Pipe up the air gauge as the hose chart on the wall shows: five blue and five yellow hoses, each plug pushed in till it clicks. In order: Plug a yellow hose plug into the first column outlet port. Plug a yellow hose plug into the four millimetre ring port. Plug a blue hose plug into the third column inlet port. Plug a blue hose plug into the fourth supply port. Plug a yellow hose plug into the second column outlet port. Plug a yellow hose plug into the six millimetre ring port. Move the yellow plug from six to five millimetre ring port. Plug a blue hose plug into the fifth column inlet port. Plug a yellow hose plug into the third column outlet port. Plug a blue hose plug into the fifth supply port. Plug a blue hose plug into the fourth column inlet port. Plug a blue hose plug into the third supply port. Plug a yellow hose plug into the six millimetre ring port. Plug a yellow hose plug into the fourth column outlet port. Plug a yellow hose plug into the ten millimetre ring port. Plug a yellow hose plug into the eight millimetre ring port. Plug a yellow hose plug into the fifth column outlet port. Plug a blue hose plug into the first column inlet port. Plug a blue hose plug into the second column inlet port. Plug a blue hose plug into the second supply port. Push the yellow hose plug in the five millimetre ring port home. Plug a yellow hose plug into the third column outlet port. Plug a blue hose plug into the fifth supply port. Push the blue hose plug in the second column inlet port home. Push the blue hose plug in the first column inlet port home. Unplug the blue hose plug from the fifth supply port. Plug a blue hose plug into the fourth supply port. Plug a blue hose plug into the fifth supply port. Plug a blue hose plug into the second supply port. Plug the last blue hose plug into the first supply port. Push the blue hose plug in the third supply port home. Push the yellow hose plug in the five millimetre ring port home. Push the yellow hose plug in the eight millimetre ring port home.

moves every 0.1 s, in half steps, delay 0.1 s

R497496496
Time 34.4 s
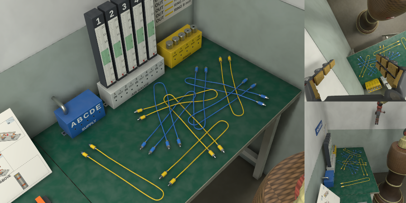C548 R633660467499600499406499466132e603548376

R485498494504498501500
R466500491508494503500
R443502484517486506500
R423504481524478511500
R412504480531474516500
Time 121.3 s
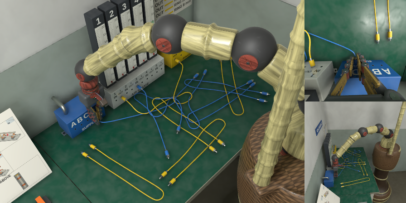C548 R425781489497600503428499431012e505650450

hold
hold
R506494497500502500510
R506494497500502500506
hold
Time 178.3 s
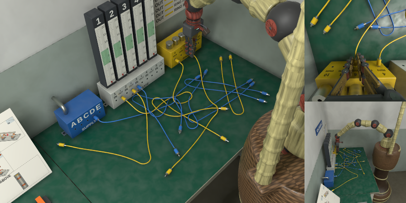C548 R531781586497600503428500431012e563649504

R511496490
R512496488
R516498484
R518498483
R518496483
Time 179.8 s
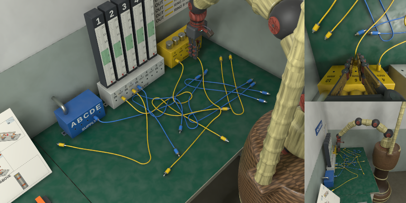C548 R535781582497600503428500431012e565645503

hold
hold
R502496498
hold
hold
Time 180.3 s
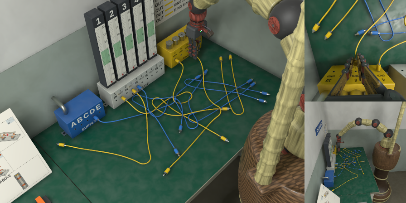C548 R535781582497600503428500431012e565645503

hold
hold
hold
hold
hold
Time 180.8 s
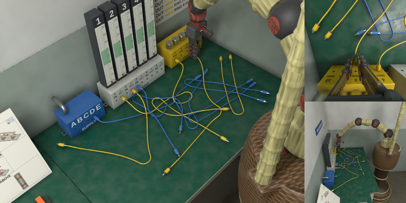C548 R535781582497600503428500431012e565645503

hold
hold
hold
hold
hold
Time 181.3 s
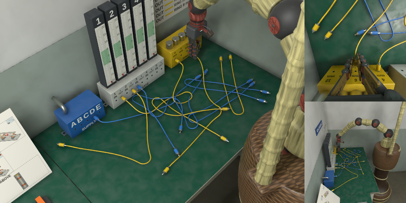C548 R535781582497600503428500431012e565645503

hold
hold
hold
hold
hold
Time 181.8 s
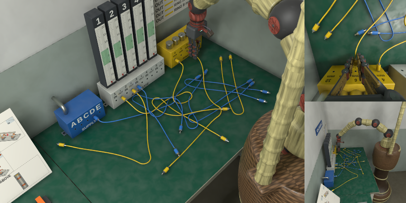C548 R535781582497600503428500431012e565645503

hold
hold
hold
hold
hold
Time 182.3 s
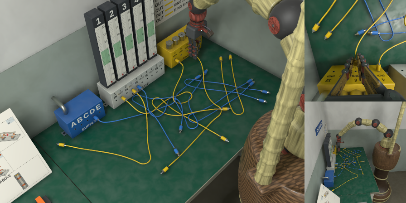C548 R535781582497600503428500431012e565645503

hold
hold
hold
hold
hold
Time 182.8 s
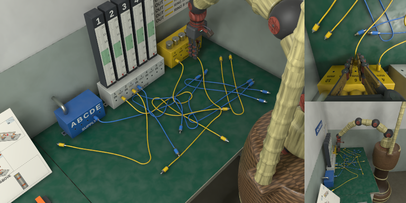C548 R535781582497600503428500431012e565645503

hold
hold
hold
hold
hold
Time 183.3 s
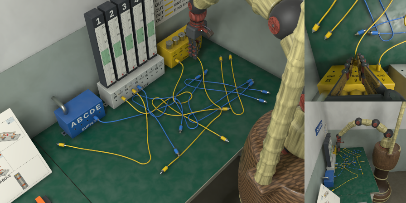C548 R535781582497600503428500431012e565645503

hold
hold
hold
hold
hold
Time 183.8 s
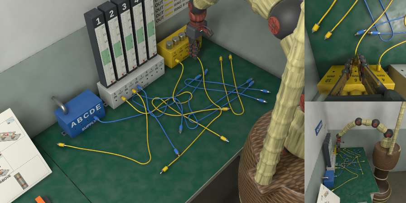C548 R535781582497600503428500431012e565645503

hold
hold
hold
hold
hold
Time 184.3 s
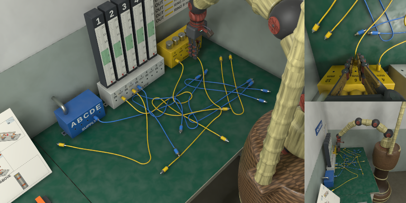C548 R535781582497600503428500431012e565645503

hold
hold
hold
hold
hold
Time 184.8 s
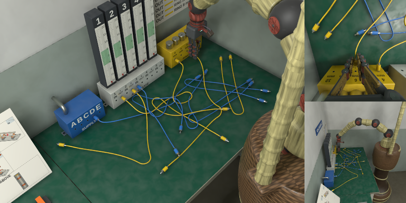C548 R535781582497600503428500431012e565645503

hold
hold
hold
hold
hold
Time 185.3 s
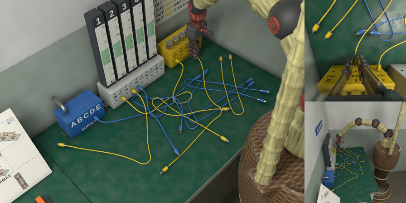C548 R535781582497600503428500431012e565645503

hold
hold
hold
hold
hold
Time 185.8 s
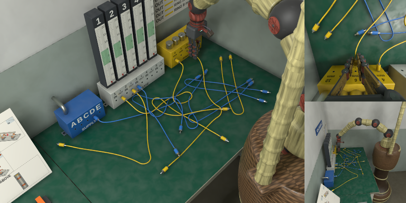C548 R535781582497600503428500431012e565645503

hold
hold
hold
hold
hold
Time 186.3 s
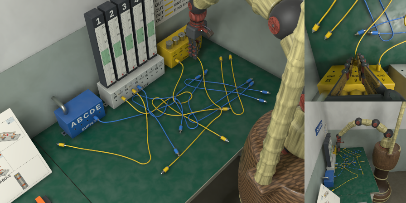C548 R535781582497600503428500431012e565645503

hold
hold
hold
hold
hold
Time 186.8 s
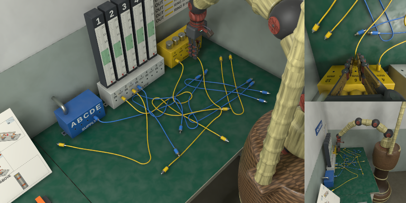C548 R535781582497600503428500431012e565645503

hold
hold
hold
hold
hold
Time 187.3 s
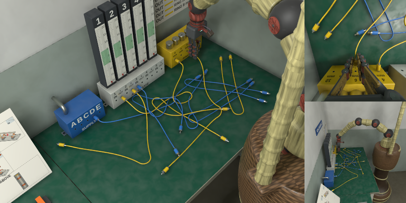C548 R535781582497600503428500431012e565645503

hold
hold
hold
hold
hold
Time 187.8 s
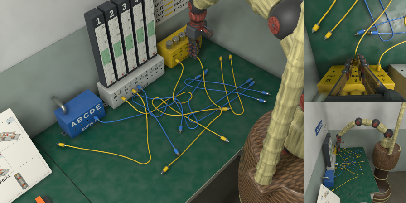C548 R535781582497600503428500431012e565645503

hold
hold
hold
hold
hold
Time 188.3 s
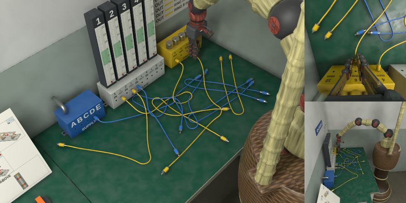C548 R535781582497600503428500431012e565645503

hold
hold
hold
hold
hold
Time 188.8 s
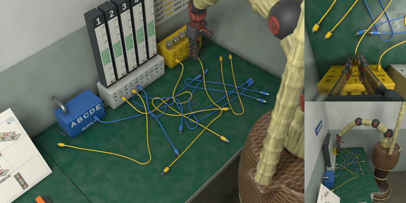C548 R535781582497600503428500431012e565645503

hold
hold
hold
hold
hold
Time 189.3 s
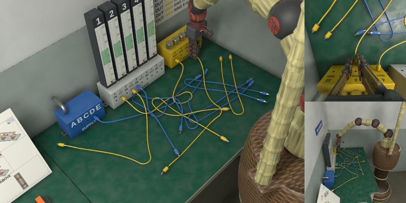C548 R535781582497600503428500431012e565645503

hold
hold
hold
hold
hold
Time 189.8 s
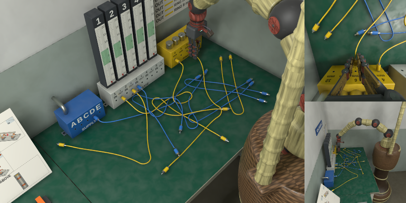C548 R535781582497600503428500431012e565645503

hold
hold
hold
hold
hold
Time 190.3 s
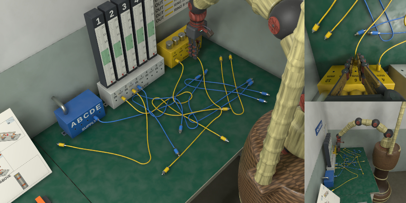C548 R535781582497600503428500431012e565645503

hold
hold
hold
hold
hold
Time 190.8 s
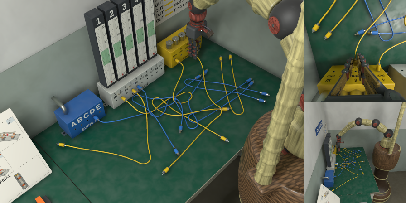C548 R535781582497600503428500431012e565645503

hold
hold
hold
hold
hold
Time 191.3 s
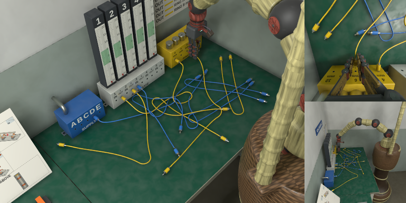C548 R535781582497600503428500431012e565645503

hold
hold
hold
hold
R486494484
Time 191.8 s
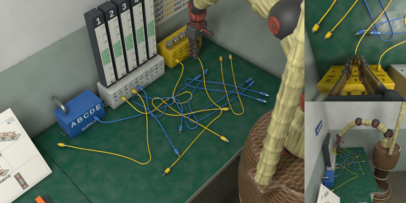C548 R535781582497600503428500431012e565645503

R470494470
R465494467498498498500
R472496472
R483498482
R495496493
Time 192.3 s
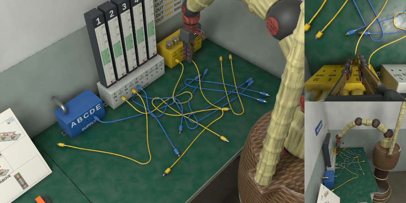C548 R527781576498600502428500430012e561643500

hold
R502496498
hold
hold
hold
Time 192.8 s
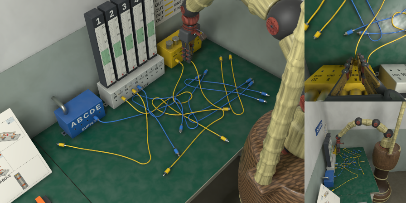C548 R527781576498600501428499430012e560643500

hold
hold
hold
hold
hold
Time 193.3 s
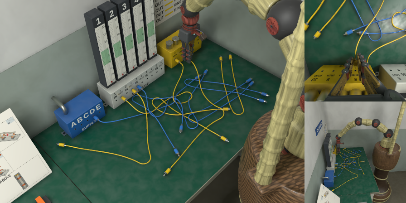C548 R527781576498600501428499430012e560643500

hold
hold
hold
R498496502
R495496507
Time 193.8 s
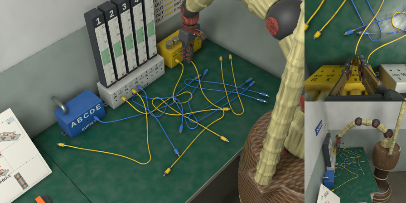C548 R527781576498600501428499430012e560643500

R491496509
R491496511
R491494511502500500500
R490492514
R486492516
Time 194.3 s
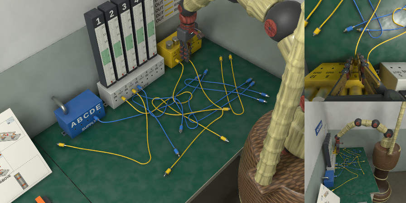C548 R525781578499600501428500430012e559646501

R484490518
R484490518
R490490514
R499492504
R506494497
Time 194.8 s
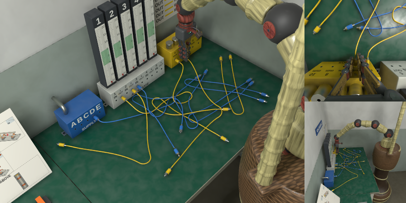C548 R524781579500600500428500430012e558649502

R507494495
R505494495
hold
hold
hold
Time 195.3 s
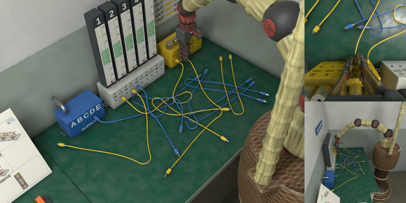C548 R524781579498600502428500430012e558646501

hold
hold
hold
hold
R505494495500500500510
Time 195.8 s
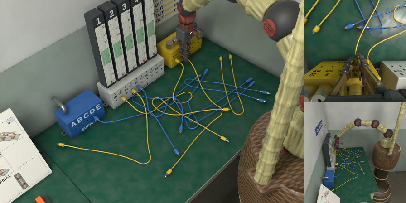C548 R524781579498600502428500430012e559646501

R505494495500500500506
hold
hold
hold
hold
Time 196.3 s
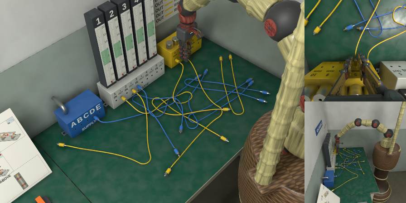C548 R524781578498600502428500430018e559646501

hold
hold
hold
hold
hold
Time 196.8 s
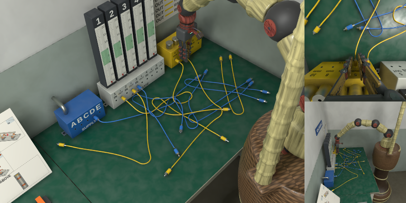C548 R524781579498600502428500430018e559646501

hold
hold
hold
hold
hold
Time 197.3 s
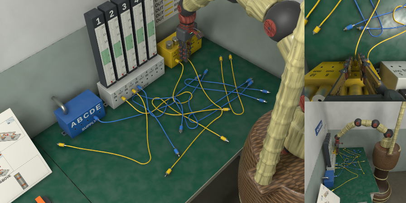C548 R524781579498600502428500430018e559646501

hold
hold
hold
hold
hold
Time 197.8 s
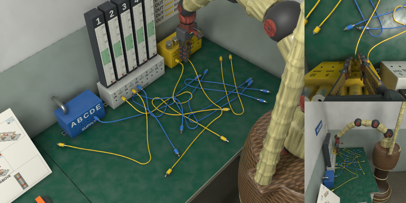C548 R524781579498600502428500430018e559646501

hold
hold
hold
hold
hold
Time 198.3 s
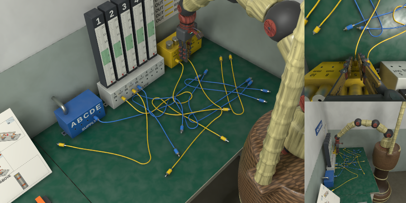C548 R524781579498600502428500430018e559646501

hold
hold
hold
hold
hold
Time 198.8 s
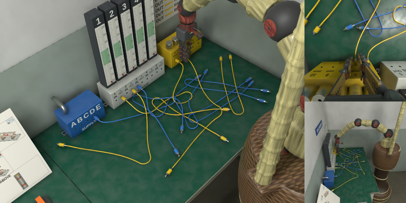C548 R524781579498600502428500430018e559646501

hold
hold
hold
hold
hold
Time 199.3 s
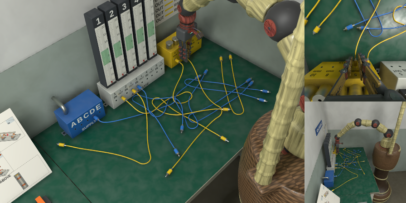C548 R524781579498600502428500430018e559646501

hold
hold
hold
hold
hold
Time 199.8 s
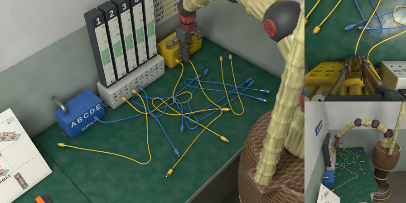C548 R524781579498600502428500430018e559646501

hold
hold
hold
hold
hold
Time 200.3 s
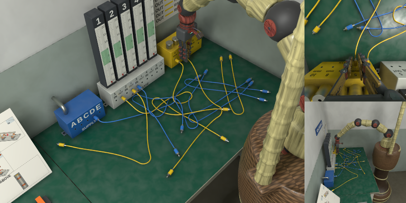C548 R524781579498600502428500430018e559646501

hold
hold
hold
hold
hold
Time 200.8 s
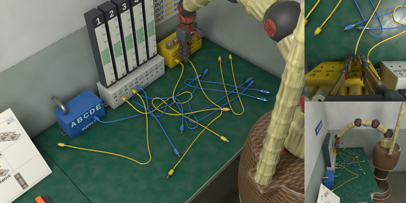C548 R524781579498600502428500430018e559646501

hold
hold
hold
hold
hold
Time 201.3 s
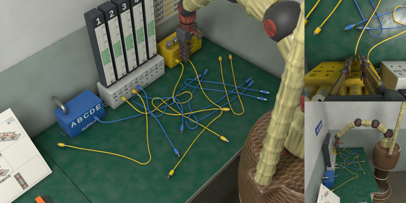C548 R524781579498600502428500430018e559646501

hold
hold
hold
hold
hold
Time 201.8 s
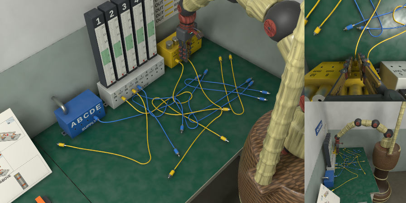C548 R524781579498600502428500430018e559646501

hold
hold
hold
hold
hold
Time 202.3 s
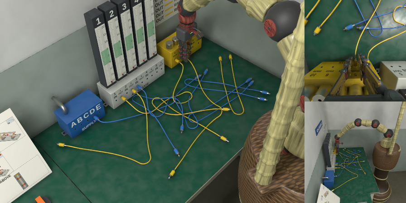C548 R524781579498600502428500430018e559646501

hold
hold
hold
hold
hold
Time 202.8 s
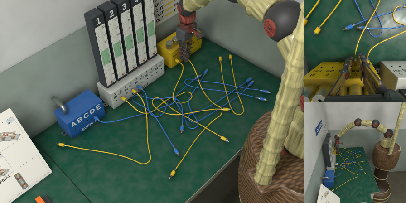C548 R524781579498600502428500430018e559646501

hold
hold
hold
hold
hold
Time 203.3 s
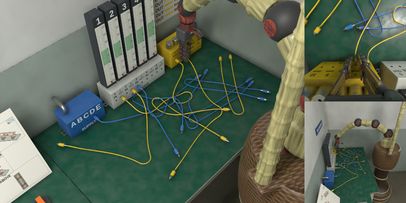C548 R524781579498600502428500430018e559646501

hold
hold
hold
hold
hold
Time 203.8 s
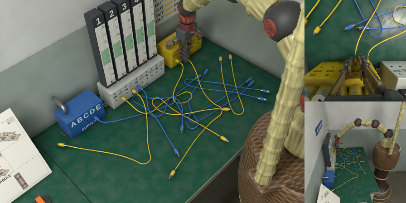C548 R524781579498600502428500430018e559646501

hold
hold
hold
hold
hold
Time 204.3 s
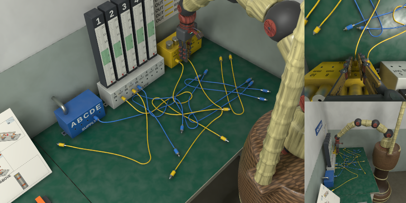C548 R524781579498600502428500430018e559646501

hold
hold
hold
hold
hold
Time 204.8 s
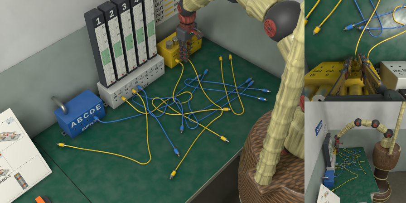C548 R524781579498600502428500430018e559646501

hold
hold
hold
hold
hold
